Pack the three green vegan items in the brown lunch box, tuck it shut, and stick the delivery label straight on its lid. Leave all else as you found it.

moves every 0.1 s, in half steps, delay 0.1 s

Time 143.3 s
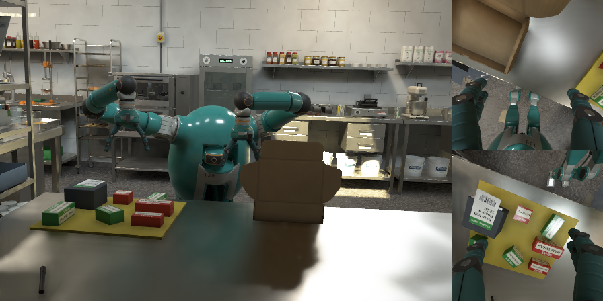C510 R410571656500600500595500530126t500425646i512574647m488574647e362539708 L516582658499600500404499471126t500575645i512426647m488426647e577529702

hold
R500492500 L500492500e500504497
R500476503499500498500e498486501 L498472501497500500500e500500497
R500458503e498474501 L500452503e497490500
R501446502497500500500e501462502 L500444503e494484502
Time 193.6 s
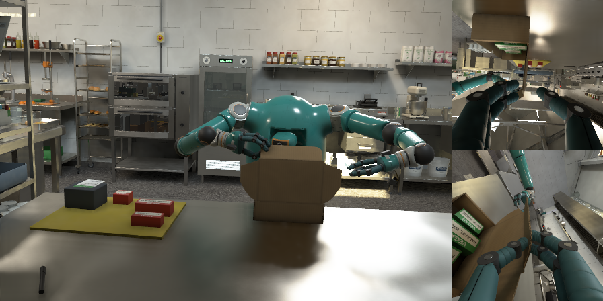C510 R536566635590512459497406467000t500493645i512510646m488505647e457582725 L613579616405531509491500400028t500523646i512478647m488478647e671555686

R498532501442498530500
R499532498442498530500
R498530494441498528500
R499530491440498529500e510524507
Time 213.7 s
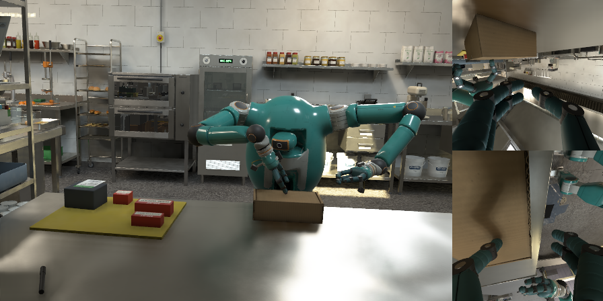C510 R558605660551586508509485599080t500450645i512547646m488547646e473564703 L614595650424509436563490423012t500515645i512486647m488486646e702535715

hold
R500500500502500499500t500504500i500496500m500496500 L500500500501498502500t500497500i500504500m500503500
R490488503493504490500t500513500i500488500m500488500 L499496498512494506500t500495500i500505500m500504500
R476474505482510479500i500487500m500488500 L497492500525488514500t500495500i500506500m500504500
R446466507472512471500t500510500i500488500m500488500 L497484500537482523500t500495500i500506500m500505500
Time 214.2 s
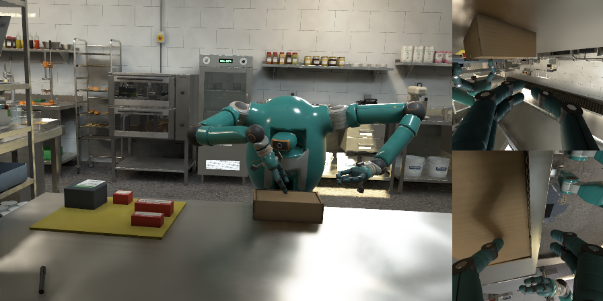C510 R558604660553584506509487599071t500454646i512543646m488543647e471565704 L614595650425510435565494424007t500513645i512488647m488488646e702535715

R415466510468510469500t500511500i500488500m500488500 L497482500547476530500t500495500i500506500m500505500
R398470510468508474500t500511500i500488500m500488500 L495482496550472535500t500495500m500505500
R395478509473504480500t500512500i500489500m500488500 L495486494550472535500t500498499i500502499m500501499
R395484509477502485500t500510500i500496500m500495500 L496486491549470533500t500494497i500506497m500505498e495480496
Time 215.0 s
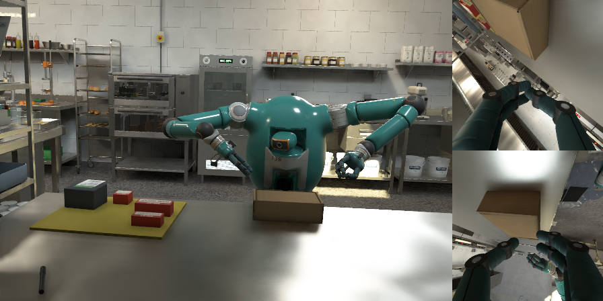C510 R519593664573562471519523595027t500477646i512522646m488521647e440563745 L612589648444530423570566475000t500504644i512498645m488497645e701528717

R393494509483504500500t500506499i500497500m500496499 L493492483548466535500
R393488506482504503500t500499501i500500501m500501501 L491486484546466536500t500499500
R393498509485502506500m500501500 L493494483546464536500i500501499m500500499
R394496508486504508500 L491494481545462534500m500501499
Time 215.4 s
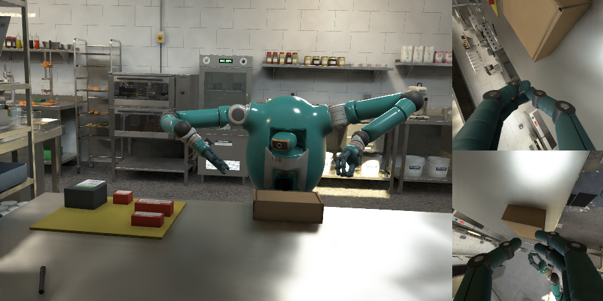C510 R496591666571558461521535591020t500482645i512519646m488518646e435557760 L611587645453545424551584518000t500505645i512497646m488496647e698522714

R393496506486506508500m500501500 L491492481545462534500
R393498506485506511500 L490494483545462534500t500498499i500502499
R393498509488506514500 L489496481545460534500
R394498508487508517500 L489496481544460533500e467470479
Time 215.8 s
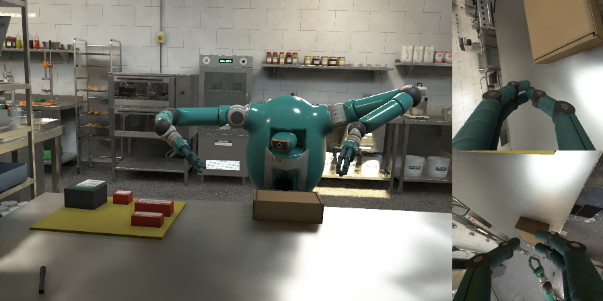C510 R473590668566558453521546586023t500479646i512520647m488519646e434554770 L609585641461559429519580556000t500505645i512496646m488495646e693517710

R393498506487510517500 L490496480544458533500
R393500506487512519500 L490496480544458533500
R396502507488514521500 L490500483544458530500
R395500505487514522500 L489500481544456530500
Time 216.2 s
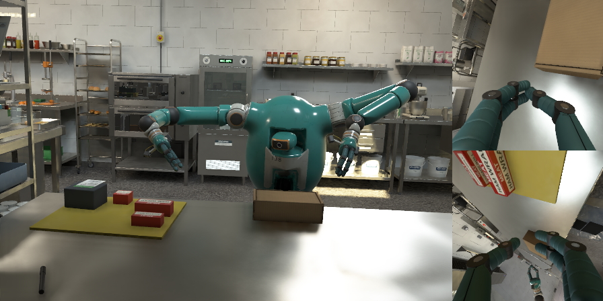C510 R450589670555561443520556580023t500479646i512520647m488520646e434553776 L606585637465572440481558579000t500504645i512496646m488495646e686512706

R395500505488516524500 L488500484543456528500
R395502505489520525500 L488502484543456528500
R396502504487524529500 L488502484543454528500
R398504503485528533500 L488504484543454525500
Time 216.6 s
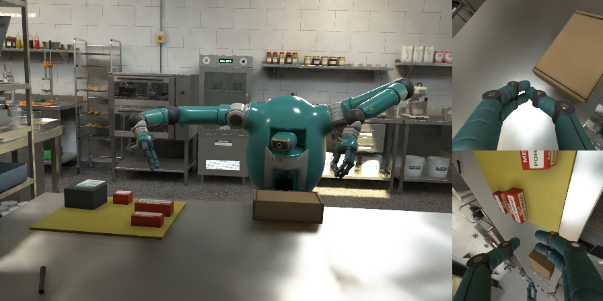C510 R427589671537564432518566573023t500479646i512520647m488520646e434553780 L604585634466582454446523581000t500504645i512496646m488495646e681510701

R400506501485532533500 L489502485542454524500
R403508499483538537500 L491504487542454524500e479506478
R410510496482540540500 L489506488542452524500e476510478
R434510491487530529500 L489506488543452521500e477512479
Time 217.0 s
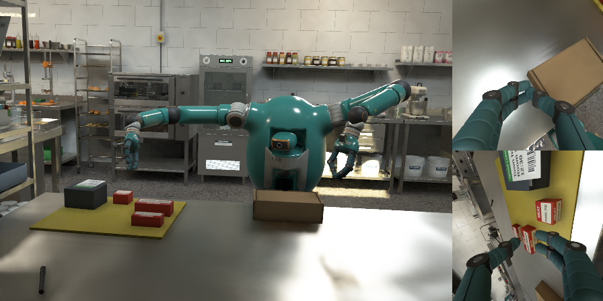C510 R404590672503561421515578560023t500479646i512520647m488520647e435553786 L601585631464588470420488559000t500504645i512496646m488495646e676512696

R455510486492516516500 L489506488543454521500e480516480
R475508489 L484508492532466516500e481514481
R489506495 L482514496521478509500
R497500500500502500500 L488506497511490505500
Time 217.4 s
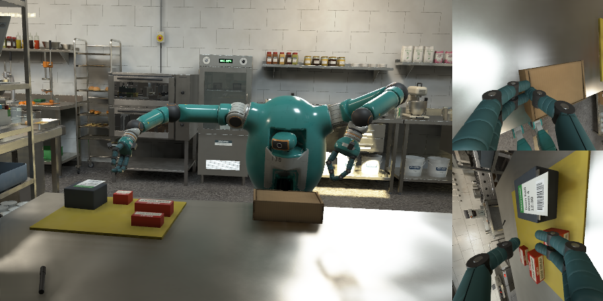C510 R393592670483555418511584553023t500479646i512520647m488520647e435550785 L598587629459590484410463524000t500504645i512496646m488495646e671515692

hold
R503500500
hold
hold
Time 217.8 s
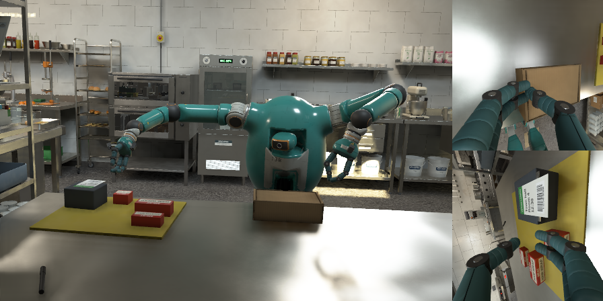C510 R392592670482554418512584553023t500479646i512520647m488520647e435550785 L597588629458590487410460518000t500504645i512496646m488495646e669516691

hold
B499496500
B495489501
B491480502
B488474503
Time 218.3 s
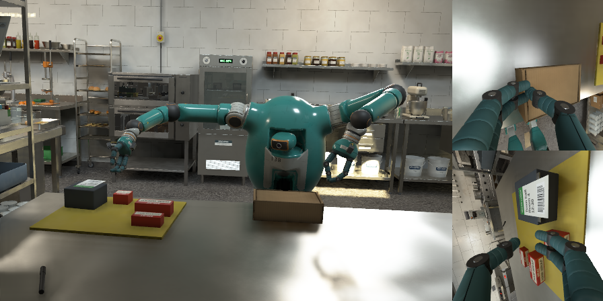C510 R391592670482555418511584553023t500479646i512520647m488520647e433550785 L596588629457590487410460518000t500504645i512496646m488495646e668516692

B487470504
B487469504
B487471504
B489476503
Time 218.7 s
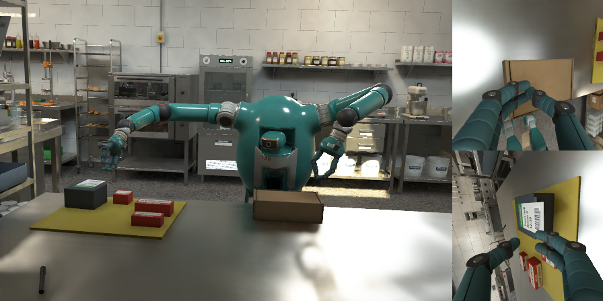C510 R380592675483555418511584553023t500479646i512520647m488520647e421550791 L585588637458590486410460517000t500504645i512496646m488495646e657516699

B492482502
B496490501
hold
L503502498
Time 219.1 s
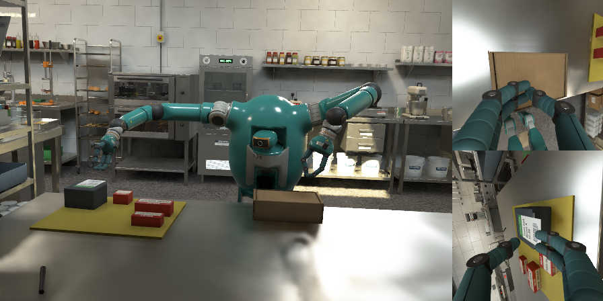C510 R373593679484554418511584553023t500479646i512520647m488520647e413550794 L578588642458590486410460516000t500504645i512496646m488495646e650516704

hold
hold
hold
hold
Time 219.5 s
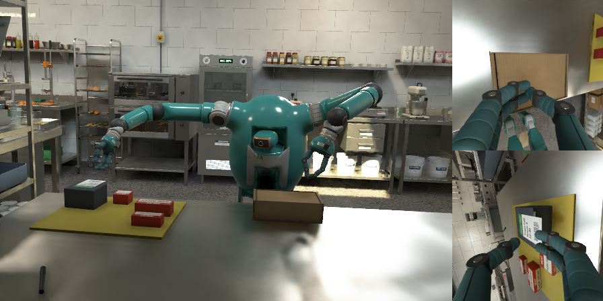C510 R374592678484554418511584553023t500479646i512520647m488520647e413550794 L578588641458590486410460516000t500504645i512496646m488495646e650516704

hold
hold
hold
hold
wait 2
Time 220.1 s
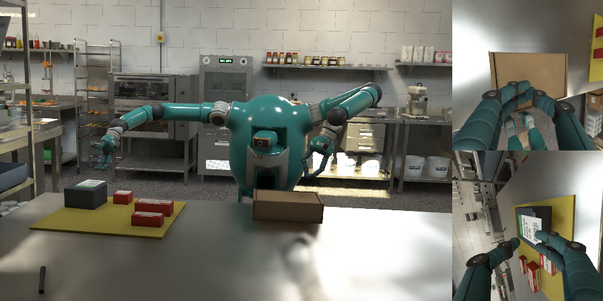C510 R373592678484555418511584553023t500479646i512520647m488520647e413550794 L578588641458590486410460516000t500504645i512496646m488495646e650516704

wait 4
R510522503
R516544505500498500500
R513558501
R507556490
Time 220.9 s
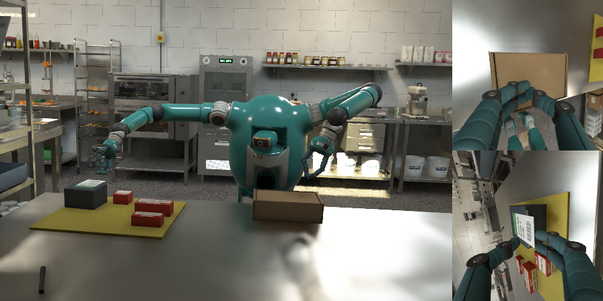C510 R375598679484555418510584554023t500479646i512520647m488520647e413551795 L578588641458590486410460516000t500504645i512496646m488495646e650516704

R501542474500498500500
R498524460t500504500i500495500m500496500
R496508454t500505500i500494500m500495500
R495502459t500505500i500494500m500495500
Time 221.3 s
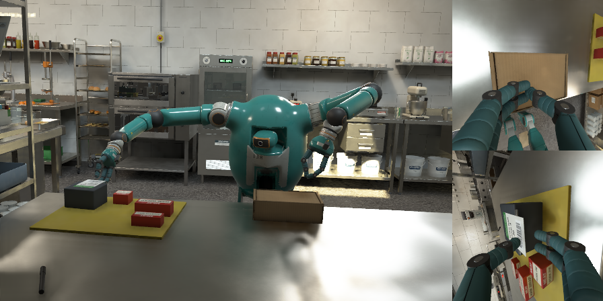C510 R375606672485554417510584554020t500481646i512518647m488518647e413558789 L578588641458590486410460516000t500504645i512496646m488495646e650516704

R497500475t500505500i500494500m500495500
Rt500501500i500498500m500499500
Rt500505498i500496498m500497499
Rt500504500i500496500m500497500
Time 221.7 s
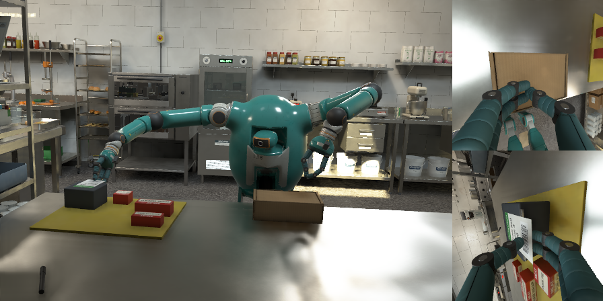C510 R374606668485555418510584554010t500485646i512512647m488514647e414561783 L578588641458590486410460516000t500504645i512496646m488495646e650516704

Rt500504500i500495500m500496500
Rt500503501m500496501
Rt500504500i500495500m500495500
Rt500500501m500495500
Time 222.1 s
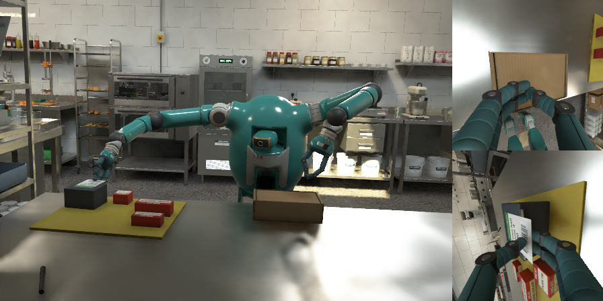C510 R374606668485555418510584554002t500490646i512508647m488510647e414561783 L578588641458590486410460516000t500504645i512496646m488495646e650516704

Rt500502499i500498499m500498499
Rt500506497i500496497m500497498
Rt500511495i500493496m500494497
Rt500511495
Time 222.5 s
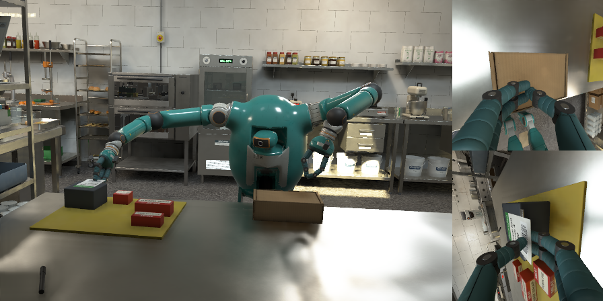C510 R374606668485554418510584554000t500491645i512506646m488507646e413560783 L578588641458590486410460516000t500504645i512496646m488495646e650516704

Ri500493497m500494497
Ri500492497
hold
hold
hold
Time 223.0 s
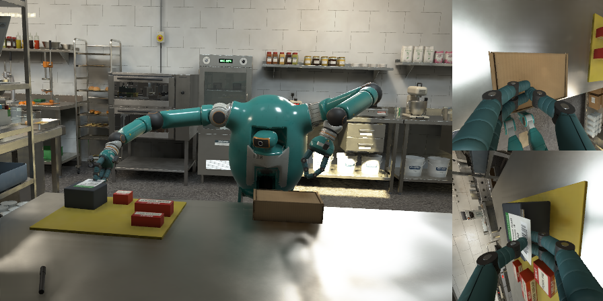C510 R374606668485554417510584553000t500492645i512506646m488506646e414561783 L578588641458590486410460516000t500504645i512496646m488495646e650516704

hold
hold
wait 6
R500500503
R500492503
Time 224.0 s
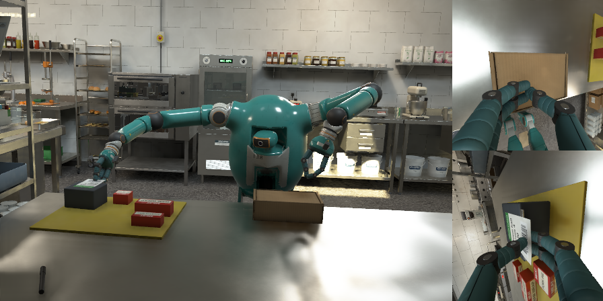C510 R374606668485554417510584553000t500492645i512506646m488506646e414561783 L578588641458590486410460516000t500504645i512496646m488495646e650516704

R498484504
R499468508
R503452510
R515444507
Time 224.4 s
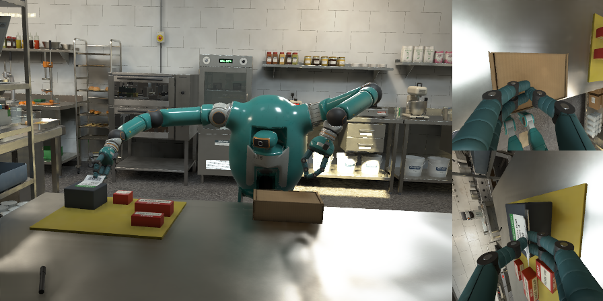C510 R374601669485555418510584554000t500492645i512505646m488506645e413558784 L578588641458590486410460516000t500504645i512496646m488495646e650516704

R531448502
R562452500e504420509
R591460496e506436515
R609470493500498500500e503472515
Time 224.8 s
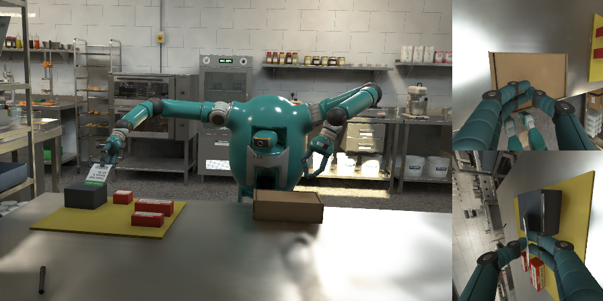C510 R384591669485555418509584554000t500492645i512505646m488506645e413544787 L578588641458590486410460516000t500504645i512496646m488495646e650516704

R607476491499496498500e501498514
R605480491e498512504
R607484491499498498500e498514494
R609484490e500502483
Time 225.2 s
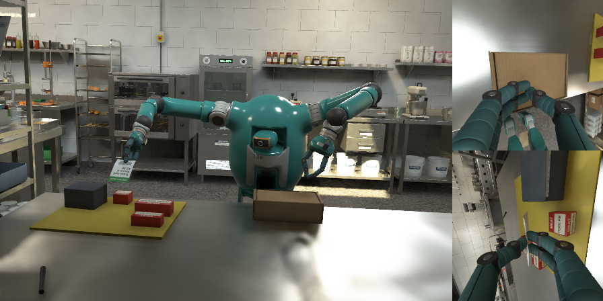C510 R408586667486554417509584553000t500492645i512505646m488506645e414541789 L578588641458590486410460516000t500504645i512496646m488495646e650516704

R607492491500498500500e502490472
R596494489500496500500
R587494491
R577496493e503482463
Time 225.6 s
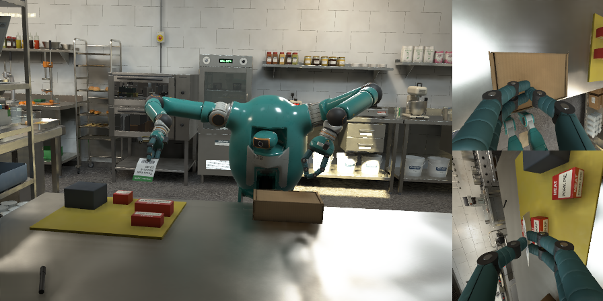C510 R430584664488554417507584553000t500492645i512505646m488506645e414540784 L578588641458590486410460516000t500504645i512496646m488495646e650517704

R574496493500498500500e497526465
R573496491
R576500492502496499500
R589496490500496500500
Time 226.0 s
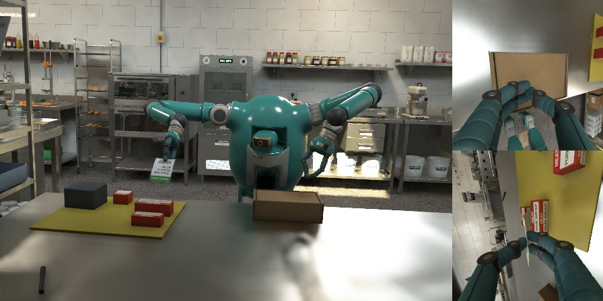C510 R445583663488554416507584553000t500492645i512505646m488506645e414545776 L578588641458590486410460516000t500504645i512496646m488495646e650516704

R606496489
R612498487500496500500
R612498487t500510495m500495499e541568403
R612498490500498500500e549548400
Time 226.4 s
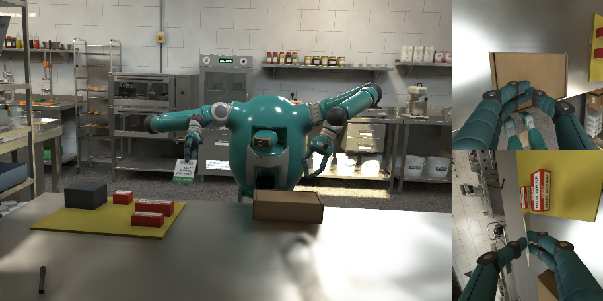C510 R467583660490554416506584554000t500492645i512505646m488506645e417562760 L578588641458590486410460516000t500504645i512496646m488495646e650516704

R612498490500498500500e557540399
R609502490500498500500e568540403
R609502490500498500500e576538407
R609502490500496500500e584532414
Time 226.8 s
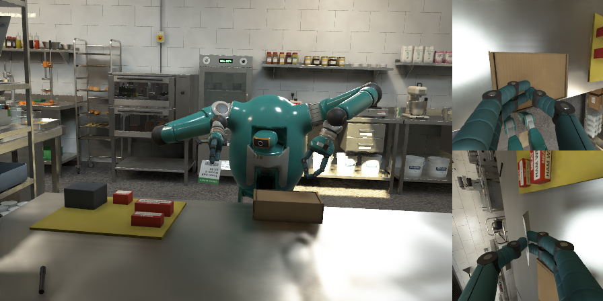C510 R491583657491554416505584553000t500492645i512505646m488506646e429572738 L578588641458590486410460516000t500504645i512496646m488495646e650516704

R610506491e587520419
R609504490500498500500e582488423
R610506491500498500500e579460425
R607510491500498500500e578446433
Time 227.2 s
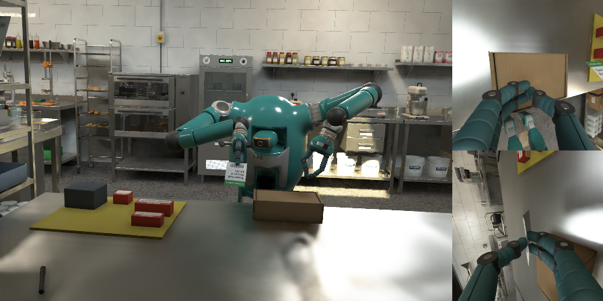C510 R515584654493554416504584554000t500492645i512505646m488506646e447575720 L578588641458590486410460516000t500504645i512496646m488495646e650516704

R607510491502496499500e582442440
R609510493502496499500e587440446
R609516493503496500500e595440453
R606516492e597438464
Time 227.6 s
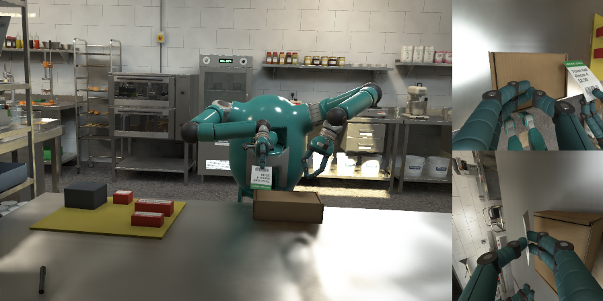C510 R538587652494554416504584554000t500492645i512505646m488506646e465563706 L578588641458590486410460516000t500504645i512496646m488495646e650516704

R601516493e599442472
R581518495e580456484
R556516499e556472492
R527506500e528486497
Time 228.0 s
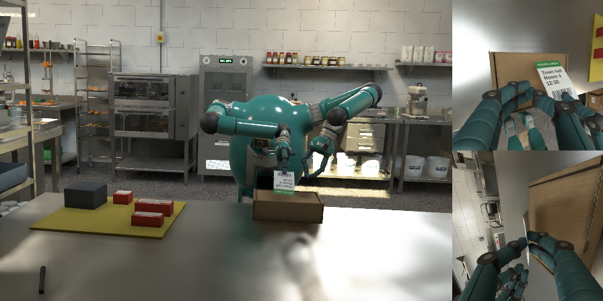C510 R558590650495554416503584554000t500492645i512505646m488506646e486551700 L578588641458590486410460516000t500504645i512496646m488495646e650516704

hold
hold
hold
hold
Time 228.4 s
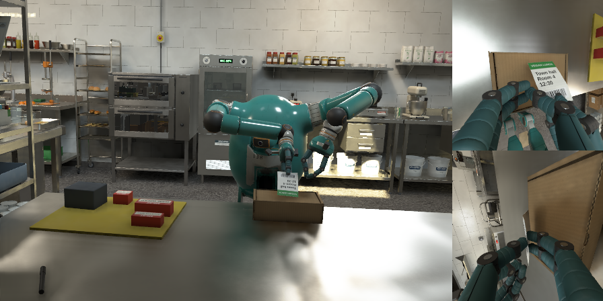C510 R560591650495554416503584554000t500492645i512505646m488506646e489549699 L578588641458590486410460516000t500504645i512496646m488495646e650516704

Ri500495498m500494497
R500500500
R502500499
hold
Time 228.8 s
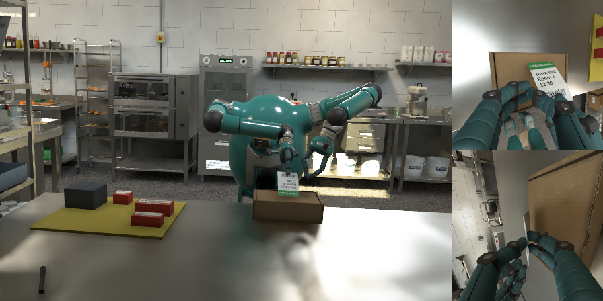C510 R560591650495555416503584554000t500492645i512505646m488506646e489549699 L578588641458590486410460516000t500504645i512496646m488495646e650516704

hold
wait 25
Rt500511495m500495499
hold
hold
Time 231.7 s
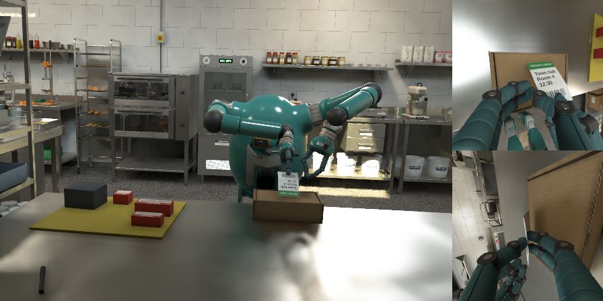C510 R560591650495555416503584554000t500492645i512505646m488506646e490549699 L578588641458590486410460516000t500504645i512496646m488495646e650516704

hold
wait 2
Rt500510495m500494497
hold
hold
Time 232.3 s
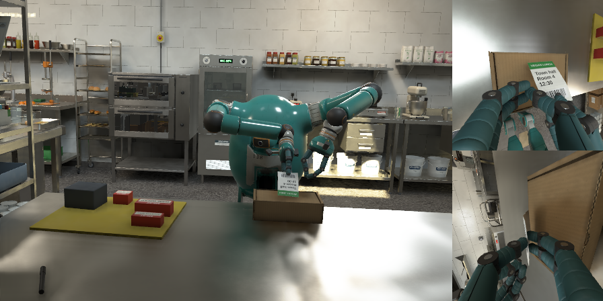C510 R560591650495555416503584554000t500493645i512505646m488506646e490549699 L578588641458590486410460516000t500504645i512496646m488495646e650516704

hold
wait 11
R500516503 L484508495504500499500
R500532503503502500500 L466516490507498500500
R500538503510502500500 L456520487510498500500
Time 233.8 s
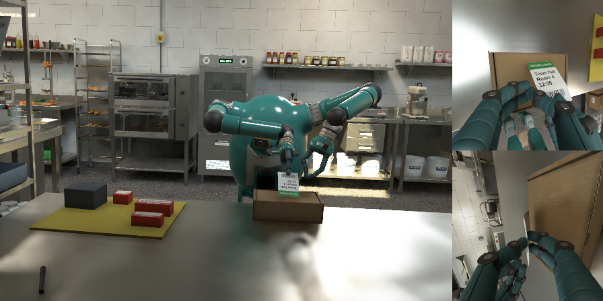C510 R560592650495554416503584554000t500493645i512505646m488506646e490550699 L577588641458590487410460516000t500504645i512496646m488495646e648517703

R499532506514502499500 L455518486510498500500
R500528507519500499500 L456520487512496499500
R502526506522500499500 L458520486510496500500
R500520503519500499500 L458522486510498500500
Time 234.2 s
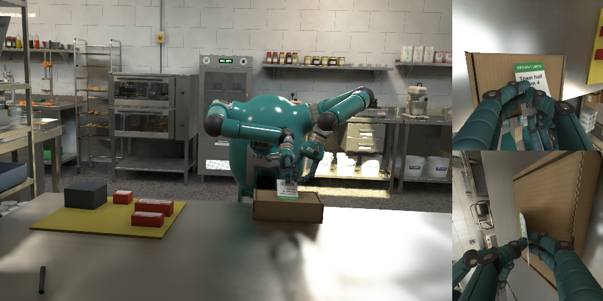C510 R560599651494563422504578562000t500493645i512505646m488506646e490554699 L567593638459591493409460511000t500504645i512496646m488495646e639521697

R500514503514500499500 L463528487508498501500
L471534491507498500500
R501502502 L482538496
L490538497e484518492
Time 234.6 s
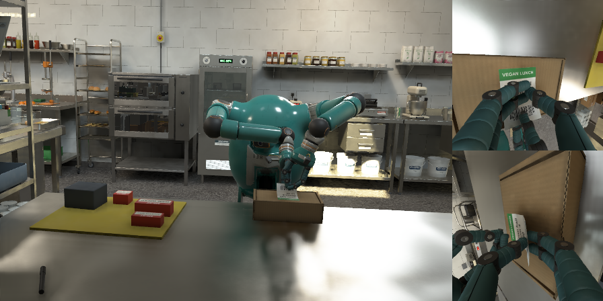C510 R560603652495570429505571570000t500493645i512505646m488506646e490555699 L560599636459591499409459506000t500504645i512496646m488495646e630527693

L497536500500500500500e491514494
L500522500
hold
Lt500498499m500501500
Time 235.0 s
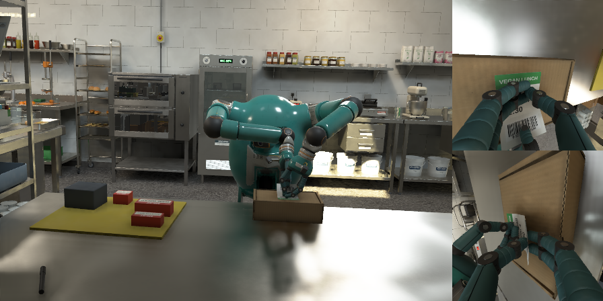C510 R560603652495570429505571570000t500493645i512506646m488506646e490555699 L558605636459591500409459506000t500505645i512496646m488496646e627530692

hold
hold
L500502500
L500506500
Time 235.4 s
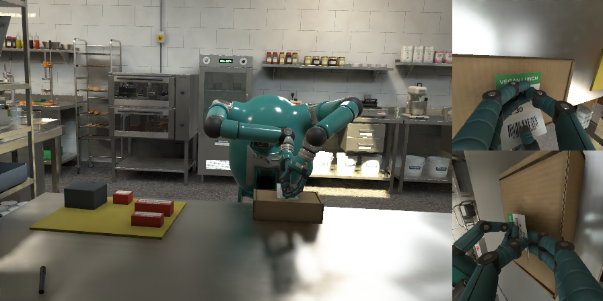C510 R560603652495570429505571570000t500493645i512506646m488506646e490555699 L558605636459591500409459506000t500505645i512496646m488497645e628530692

L500510500
L500510500
L497512500
L497512500
